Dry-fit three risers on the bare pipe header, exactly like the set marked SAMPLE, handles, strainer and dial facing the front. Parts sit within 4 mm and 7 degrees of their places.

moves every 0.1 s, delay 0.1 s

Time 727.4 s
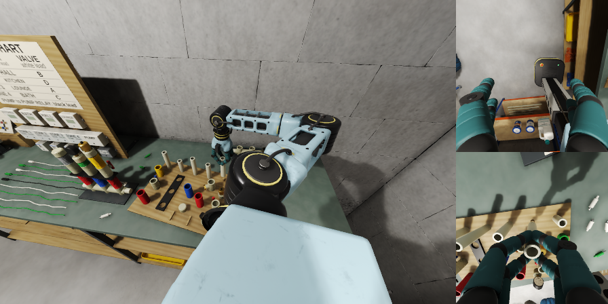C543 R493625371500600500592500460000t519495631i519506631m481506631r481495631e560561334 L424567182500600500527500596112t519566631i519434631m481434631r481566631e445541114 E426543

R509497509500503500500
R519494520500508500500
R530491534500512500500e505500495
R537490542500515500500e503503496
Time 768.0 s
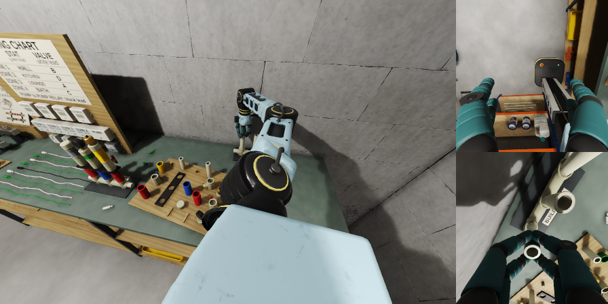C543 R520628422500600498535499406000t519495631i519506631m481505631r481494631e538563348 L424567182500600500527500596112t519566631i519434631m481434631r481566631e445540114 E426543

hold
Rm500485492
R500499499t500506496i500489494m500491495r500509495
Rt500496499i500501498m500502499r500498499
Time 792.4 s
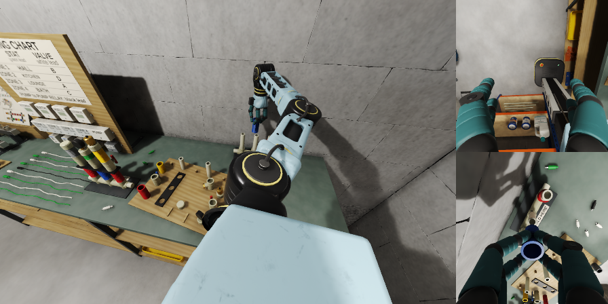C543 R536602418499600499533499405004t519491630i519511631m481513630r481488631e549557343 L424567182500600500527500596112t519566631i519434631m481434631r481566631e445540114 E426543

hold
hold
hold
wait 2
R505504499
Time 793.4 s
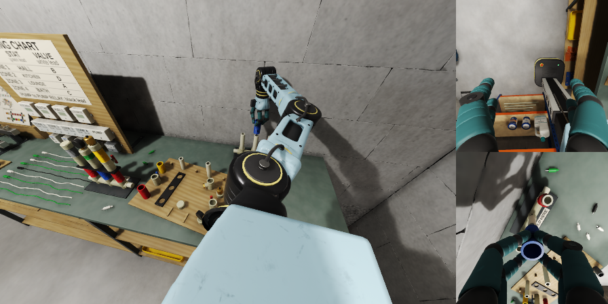C543 R538605418500600499533500405004t519491630i519511631m481513630r481488631e549557343 L424567182500600500527500596112t519566631i519434631m481434631r481566631e445540114 E426543

R501509499500500499500
R500508499
R500509499
R501510498
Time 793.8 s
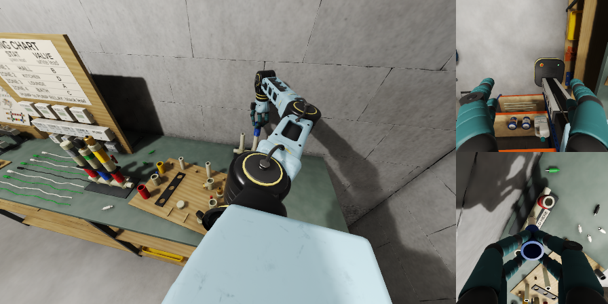C543 R539608419501600499533499405004t519491630i519511631m481513630r481488631e549558343 L424567182500600500527500596112t519566631i519434631m481434631r481566631e445540114 E426543

R501511498
R500508498
R500504499
hold
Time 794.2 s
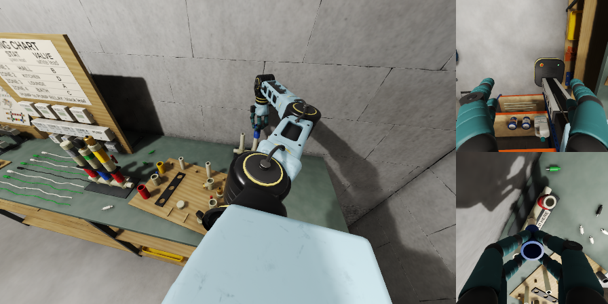C543 R539612418501600499533499405004t519491630i519511631m481513630r481488631e549559343 L424567182500600500527500596112t519566631i519434631m481434631r481566631e445540114 E426543

hold
hold
R500509498
R501520498
R501530498e499512500
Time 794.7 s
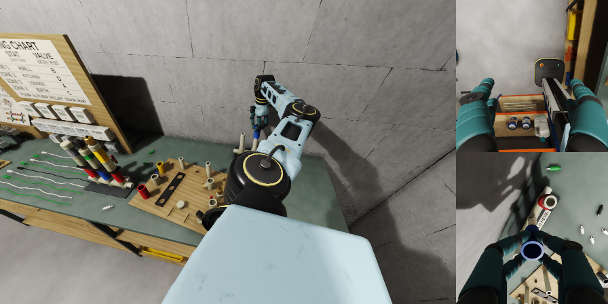C543 R539613418501600499533499405004t519491630i519511631m481513630r481488631e549559343 L424567182500600500527500596112t519566631i519434631m481434631r481566631e445540114 E426543

R500533499e497511502
R500534499e497511500
R500533499
R501532499
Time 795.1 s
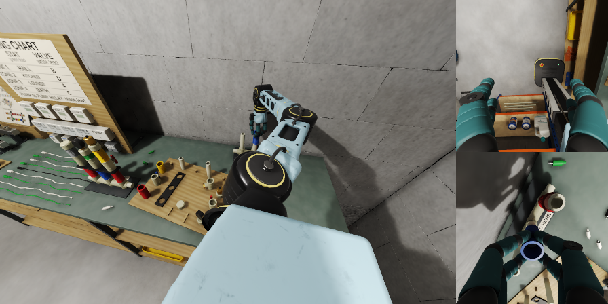C543 R539624418501600499533499405004t519491630i519511631m481513630r481488631e548562343 L424567182500600500527500596112t519566631i519434631m481434631r481566631e445540114 E426543

R501529499
R501519499
R500509499
hold
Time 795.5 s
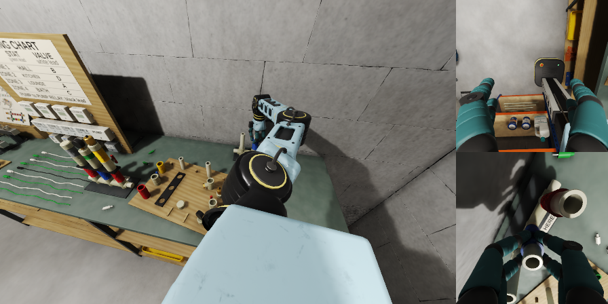C543 R539634418501600499533499405004t519491630i519511631m481513630r481488631e546564344 L424567182500600500527500596112t519566631i519434631m481434631r481566631e445540114 E426543

hold
hold
Rt499507496i500487494m500487494r500513494
Rt499499499i500496498m500495498r500504498
Rt499491501i500507500m500505500r500494500
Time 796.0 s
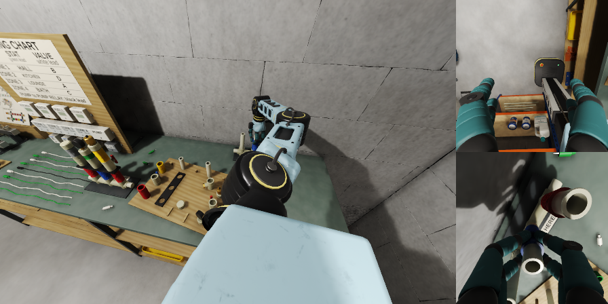C543 R539635418501600499533499405004t519491630i519511631m481513630r481488631e546564344 L424567182500600500527500596112t519566631i519434631m481434631r481566631e445540114 E426543

Rt499488501i500510500m500509500r500491500
Rt500489501i500511501m500509501r500491500
Rt500492500i500508500m500507500r500493500
Rt500498500i500503500m500503500r500497500
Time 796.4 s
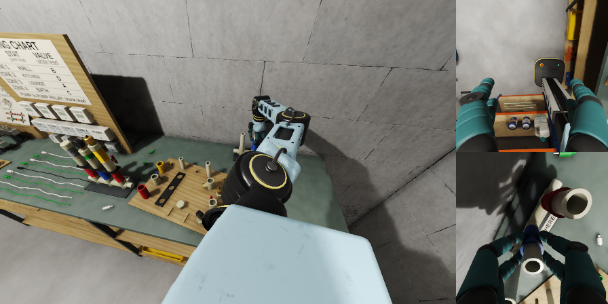C543 R539635418501600499533499405023t518480631i519519631m481520631r481481631e546564344 L424567182500600500527500596112t519566631i519434631m481434631r481566631e445540114 E426543

Rm500501500
Rm500499500r500501500
Rt500501500
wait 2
R500485498
R500469498
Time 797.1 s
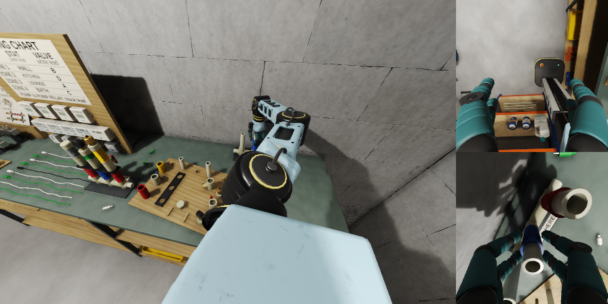C543 R539634418501600499533499405028t518478631i519522631m481522631r481479631e546564344 L424567182500600500527500596112t519566631i519434631m481434631r481566631e445540114 E426543

R498451497e509489497
R493444494t500494500i500506500m500507500r500493500e510488495
R477455487e511492493
R460474478e511497493
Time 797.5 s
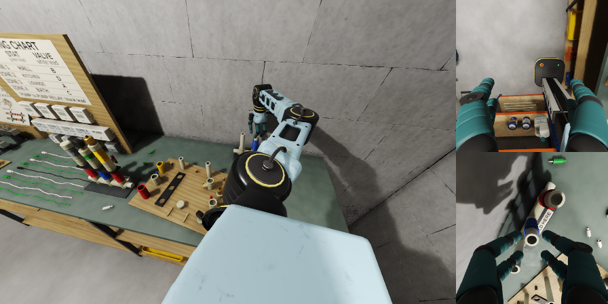C543 R538622418500600500533499405030t518477631i519523631m481522631r481478631e549561343 L424567182500600500527500596112t519566631i519434631m481434631r481566631e445540114 E426543

R447491472e509502493
R441501468m500501500e506504495
R440506467e501504499
R439507466
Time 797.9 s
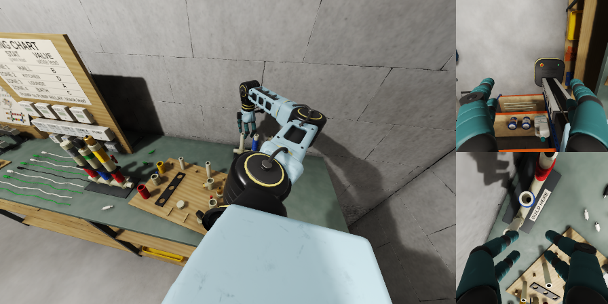C543 R520616409501600500533500405040t518472631i519528631m481528631r481472631e553561340 L424567182500600500527500596112t519566631i519434631m481434631r481566631e445540114 E426543

R439508466
R439508466
R439508467
R439508467499501501500e482500512
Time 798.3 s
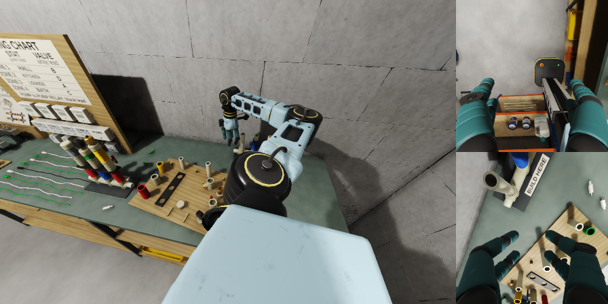C543 R500619398501600500533500405040t518472631i519528631m481528631r481472631e551561341 L424567182500600500527500596112t519566631i519434631m481434631r481566631e445540114 E426543

R438508467e478500514
R439507467
R439507467
R439507467
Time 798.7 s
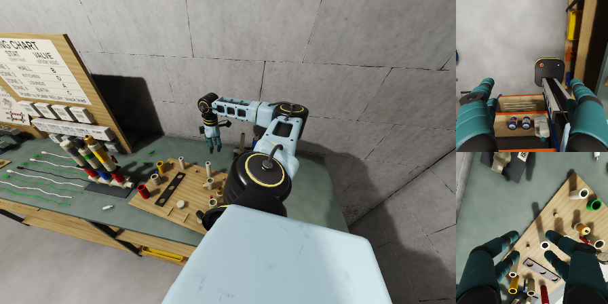C543 R479621388501600500532499405040t518472631i519528631m481528631r481472631e544560346 L424567182500600500527500596112t519566631i519434631m481434631r481566631e445540114 E426543

R440508466500500501500
R440508466
R440508467
R440507468
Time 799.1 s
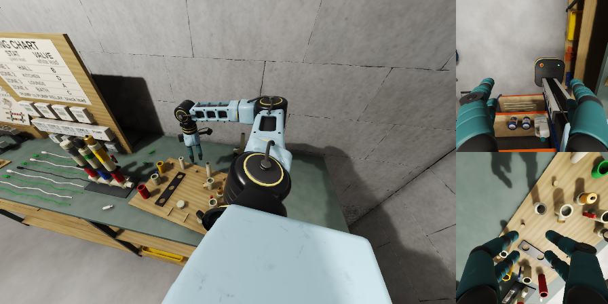C543 R459624377501600500532499405040t518472631i519528631m481528631r481472631e531557352 L424567182500600500527500596112t519566631i519434631m481434631r481566631e446540114 E426543

R440507468
R440507467e444492506
R440507467e442493500
R440507467e440494495
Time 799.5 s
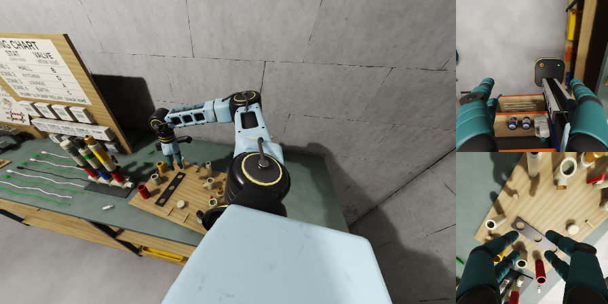C543 R438627367501600500532499405040t518472631i519528631m481528631r481472631e514555355 L424567182500600500527500596112t519566631i519434631m481434631r481566631e446540114 E426543

R440508468500501501500e439495491
R440507468
R441508468
R443510469
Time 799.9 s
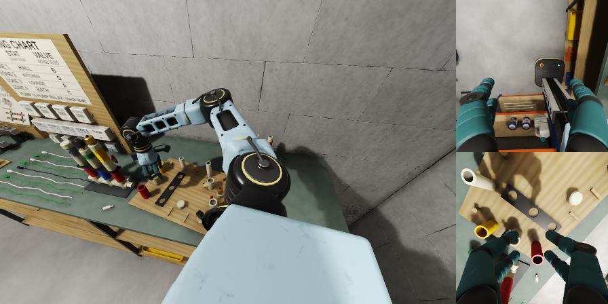C543 R418630356501600499531499405040t518472631i519528631m481528631r481472631e493553353 L424567182500600500527500596112t519566631i519434631m481434631r481566631e446540114 E426543

R455516475
R469521482
R485518491
hold
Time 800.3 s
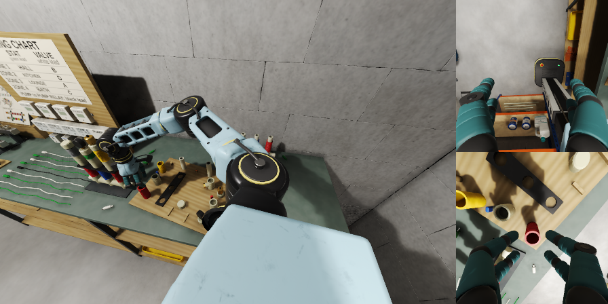C543 R403636348501600499531499405040t518472631i519528631m481528631r481472631e477556346 L424567182500600500527500596112t519566631i519434631m481434631r481566631e446540114 E426543

hold
hold
hold
hold
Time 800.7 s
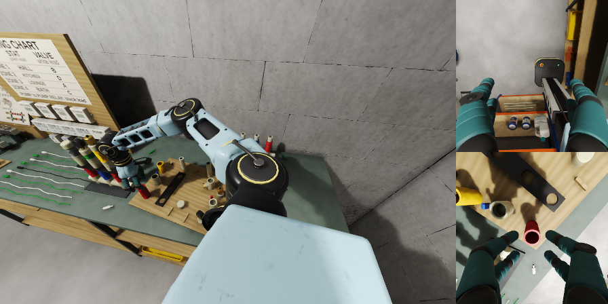C543 R402637348500600499531499405040t518472631i519528631m481528631r481472631e475557345 L424567182500600500527500596112t519566631i519434631m481434631r481566631e446540114 E426543

hold
hold
R501499501
hold
hold
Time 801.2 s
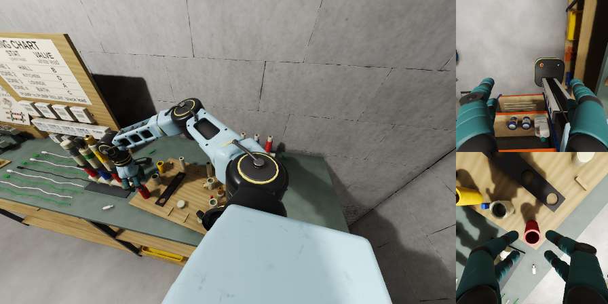C543 R402637348500600499531499405040t518472631i519528631m481528631r481472631e475557345 L424567182500600500527500596112t519566631i519434631m481434631r481566631e446540114 E426543

hold
R502509499t500505500i500495500m500495500r500505500
R502519499501500500500
R502526499t500505500
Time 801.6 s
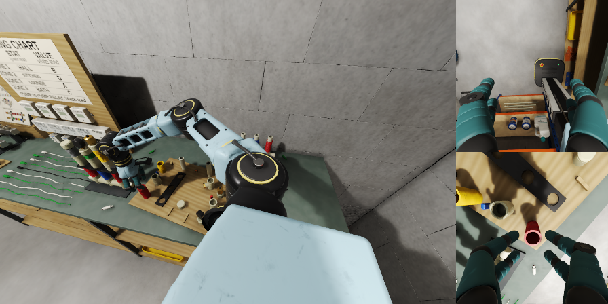C543 R402639348500600499531499405036t518475631i519526631m481526631r481474631e474557345 L424567182500600500527500596112t519566631i519434631m481434631r481566631e446540114 E426543

R501525500t500501500
R501518500t500505499i500493499m500493499r500507499
R501509500500500501500t500502500i500498500m500498500r500502500
Rt500506498i500492498m500492498r500508498
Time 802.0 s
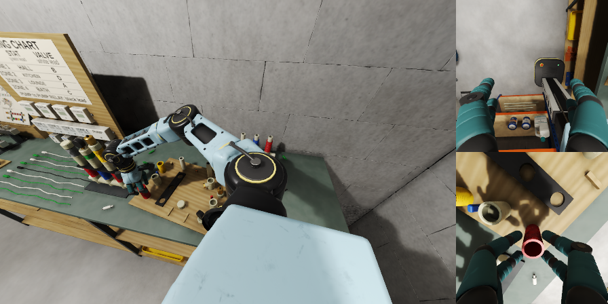C543 R402646348501600500531500405028t518478631i519523631m481523631r481477631e473561343 L424567182500600500527500596112t519566631i519434631m481434631r481566631e446540114 E426543

Rt500504501i500497501m500497501r500503501
Ri500497501m500497501r500503501
Rt500502501i500498501m500498501r500502501
Rt500505500i500496500m500496500r500504500
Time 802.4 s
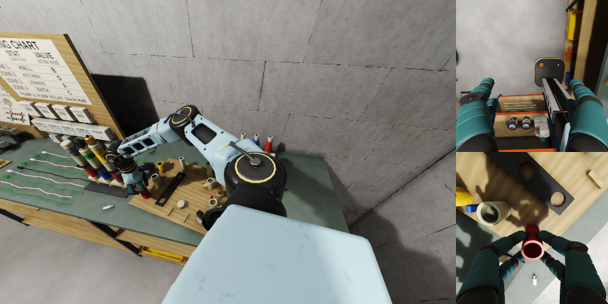C543 R402647348500600500531500405018t518483631i519517631m481517631r481483631e473562343 L424567182500600500527500596112t519566631i519434631m481434631r481566631e446540114 E426543

Rt500506500i500495500m500495500r500505500
Rt500501500i500495500m500500501r500505500
Ri500501500m500501500r500505500
Rt500504499i500496499m500495499r500503499
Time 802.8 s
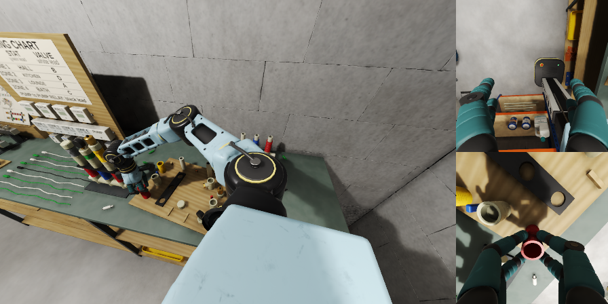C543 R402647348500600500531500405012t519486632i519515632m481516632r481487631e473562343 L424567182500600500527500596112t519566631i519434631m481434631r481566631e446540114 E426543

Rt500509497i500491496m500488496r500508497
Rt500510497i500487495m500486495r500509496
R501497500r500510496
R501488500
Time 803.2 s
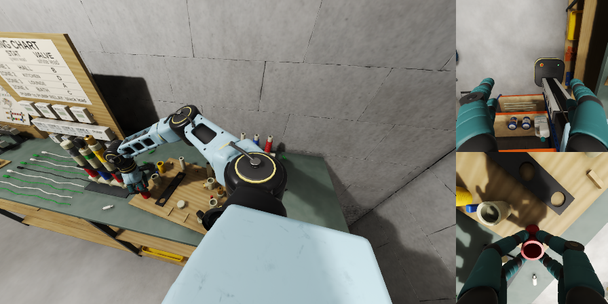C543 R402647348500600500531500405009t519488631i519513631m481514631r481488631e473562343 L424567182500600500527500596112t519566631i519434631m481434631r481566631e446540114 E426543

R501477500r500510496
R501469499
R501469499
R501477499
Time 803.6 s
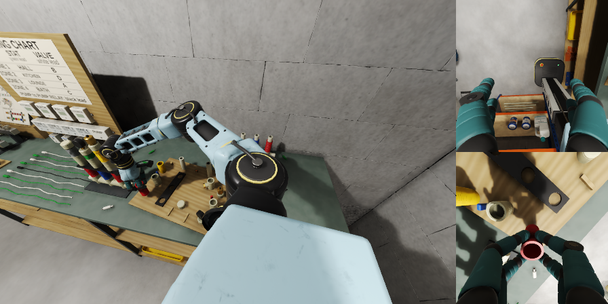C543 R402640348500600500531500405007t519489631i519512631m481513631r481488631e474559344 L424567182500600500527500596112t519566631i519434631m481434631r481566631e446540114 E426543

hold
hold
R501499500
hold
hold
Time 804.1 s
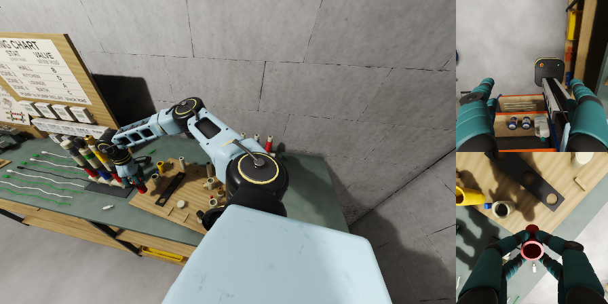C543 R402636348500600500531500405007t519490631i519512631m481513631r481488631e475557345 L424567182500600500527500596112t519566631i519434631m481434631r481566631e446540114 E426543

R504484501
R509470505
R524463514
R540467524
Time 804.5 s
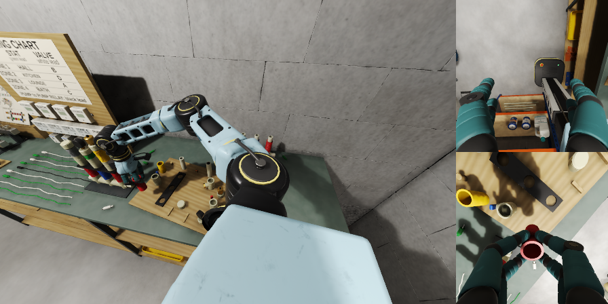C543 R404630349499600500531500405007t519490631i519512631m481513631r481488631e477555346 L424567182500600500527500596112t519566631i519434631m481434631r481566631e446540114 E426543

R553474532t499508496i500488495m500487494r500512494
R559480536t499509496i500486494m500485494r500514494
R561483538500499499500i500485493m500484493r500514493
R561485538t499509496
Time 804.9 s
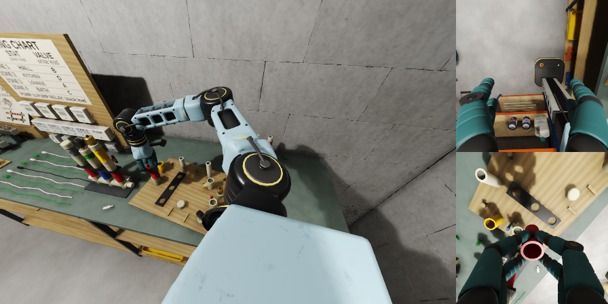C543 R420621359499600500531501405006t519490630i519512630m481513631r481489630e493552353 L424567182500600500527500596112t519566631i519434631m481434631r481566631e446540114 E426543

R561485538500499499500
R561484537i500486494
R562484537
R562485537
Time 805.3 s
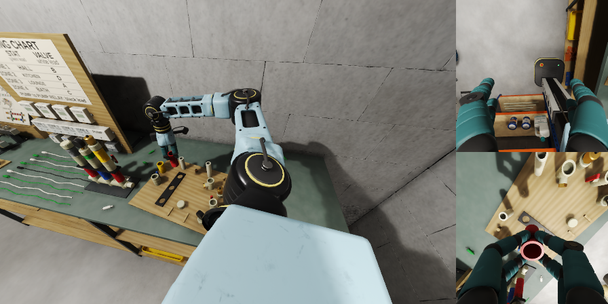C543 R440616372499600500532501405005t519490630i519512630m481512631r481489630e513553355 L424567182500600500527500596112t519566631i519434631m481434631r481566631e446540114 E426543

R562485538
R562485538500499499500
R562484538e534512489
R562484538
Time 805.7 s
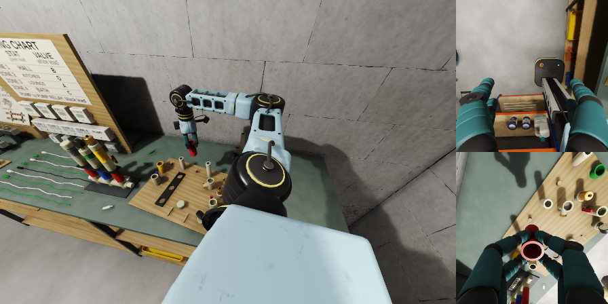C543 R460611385499600500532500405005t519490630i519512630m481512631r481489630e529556353 L424567182500600500527500596112t519566631i519434631m481434631r481566631e446540114 E426543

R561485537
R562485537
R562484537
R562484537
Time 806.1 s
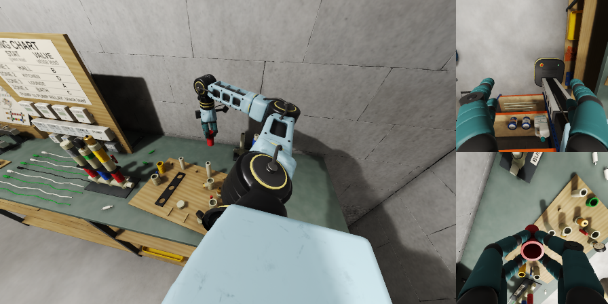C543 R480606398499600500533500406005t519490630i519512630m481512631r481489630e538560349 L424567182500600500527500596112t519566631i519434631m481434631r481566631e445540114 E426543

R561484537500499500500e508504495
R562484537
R561485537
R560488536
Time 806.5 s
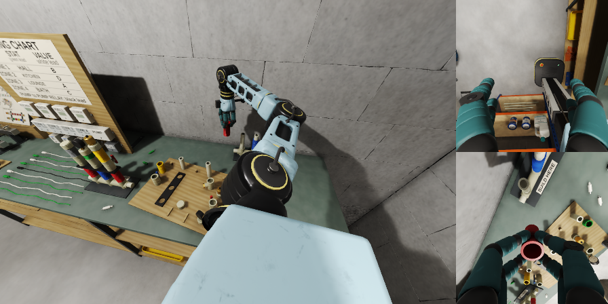C543 R500601411498600499534500406005t519490630i519512630m481512631r481489630e541561347 L424567182500600500527500596112t519566631i519434631m481434631r481566631e445540114 E426543

R549498529
R537508521
R522510512
R511506505
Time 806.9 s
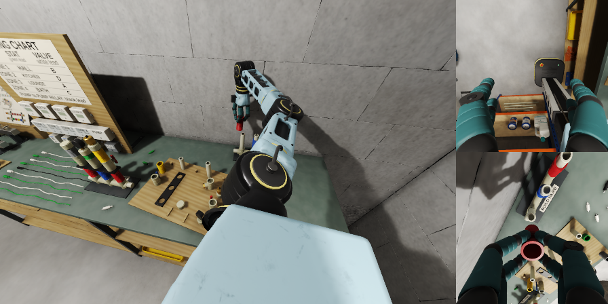C543 R516601420498600499534499406005t519490630i519512630m481512631r481489630e539559348 L424567182500600500527500596112t519566631i519434631m481434631r481566631e445540114 E426543

hold
R501500499t499505498i500491497m500490496r500508497
hold
Ri500490496
R501499499501500500500r500509496
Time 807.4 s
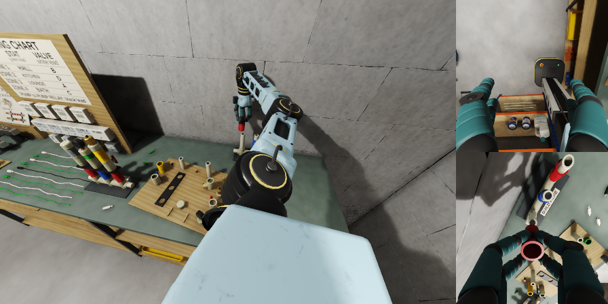C543 R518602421499600499534500406006t519490630i519512631m481513631r481489630e539559349 L424567182500600500527500596112t519566631i519434631m481434631r481566631e445540114 E426543

hold
hold
hold
hold
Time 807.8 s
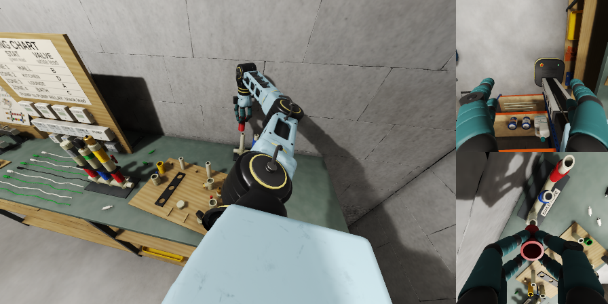C543 R518602421499600500534501406006t519490630i519512630m481513631r481489630e539559348 L424567182500600500527500596112t519566631i519434631m481434631r481566631e445540114 E426543

hold
hold
hold
R500499498
R499498497
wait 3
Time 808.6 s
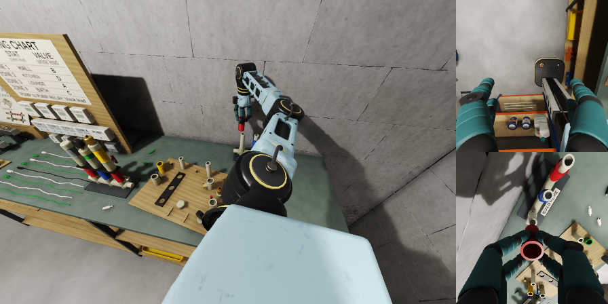C543 R517602421499600500534501406006t519490630i519512630m481513631r481489630e540559348 L424567182500600500527500596112t519566631i519434631m481434631r481566631e445540114 E426543

R506505499499500500500
R510510500
R510512501
R507510500
R504509499
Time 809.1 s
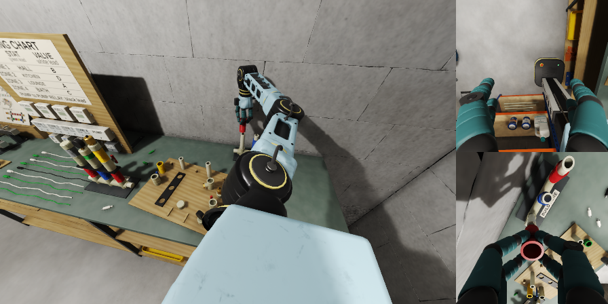C543 R519605421499600499534500406006t519490630i519512630m481513631r481489630e540559348 L424567182500600500527500596112t519566631i519434631m481434631r481566631e445540114 E426543

R502508498
R501509499
R500509499
R501510499
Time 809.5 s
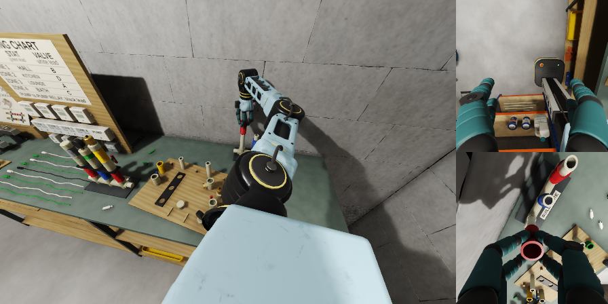C543 R520608421499600499534500406006t519490630i519512630m481513631r481489630e540559348 L424567182500600500527500596112t519566631i519434631m481434631r481566631e445540114 E426543

R501511498
R501508498
hold
R500500499500500500500
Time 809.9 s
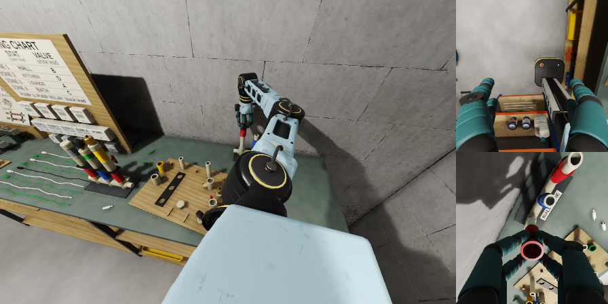C543 R520612421499600499534499406006t519490630i519512630m481513631r481489630e541560348 L424567182500600500527500596112t519566631i519434631m481434631r481566631e445540114 E426543

hold
hold
hold
R501510498e500505500
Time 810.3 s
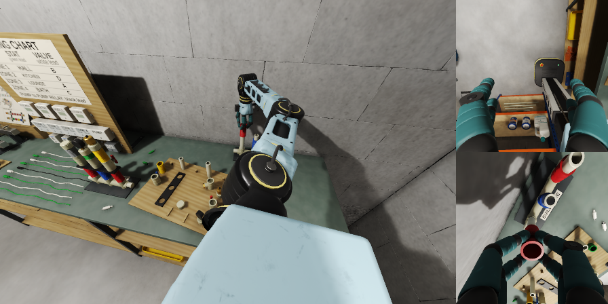C543 R520612421499600499534499406006t519490630i519512630m481513631r481489630e540560348 L424567182500600500527500596112t519566631i519434631m481434631r481566631e445540114 E426543

R501521498e500506500
R501530498e499508501
R501532499t499507497i500489495m500488495r500511495
R500533499t499508496i500487494m500487494r500512494
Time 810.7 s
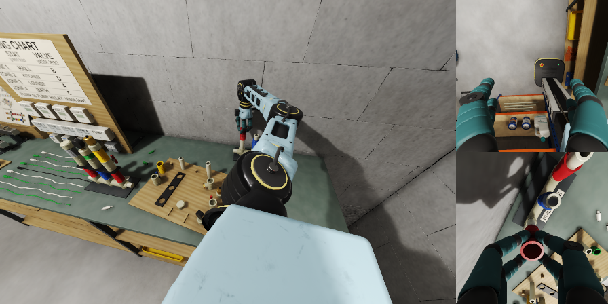C543 R520619421500600499534499406006t519490630i519512630m481513631r481489630e540561348 L424567182500600500527500596112t519566631i519434631m481434631r481566631e445540114 E426543

R501533499t499509496i500486494m500485493r500514494
R501532499
R501529499
R500519499
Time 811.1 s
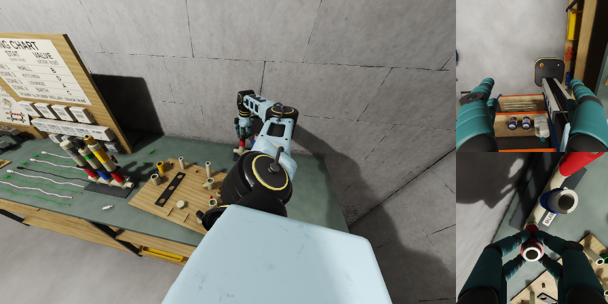C543 R520631421500600499534499406005t519490630i519512630m481512630r481489630e539563348 L424567182500600500527500596112t519566631i519434631m481434631r481566631e445540114 E426543

R500509499
hold
Rt499506498i500491496m500490496r500509496
hold
hold
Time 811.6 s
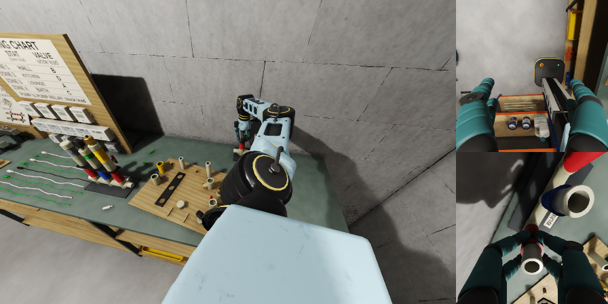C543 R520635421499600499534499406006t519490630i519512630m481512630r481489630e538563349 L424567182500600500527500596112t519566631i519434631m481434631r481566631e445540114 E426543

Rm500490496
Rt499503499i500495498m500494498r500505498
Rt499495500i500503500m500502500r500497500
Rt499490501i500509501m500508501r500491501
Rt499489501i500510501m500509501r500490501
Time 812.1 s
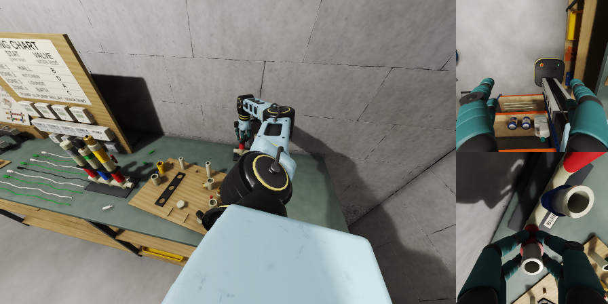C543 R520635421499600499534499406010t519487631i519513630m481514631r481487630e538563349 L424567182500600500527500596112t519566631i519434631m481434631r481566631e445540114 E426543

Rt499491500i500509501m500509500r500491501
Rt500496500i500504500m500504500r500496500
Rt500500499i500501500r500499500
Rt500501500
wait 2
R499485498
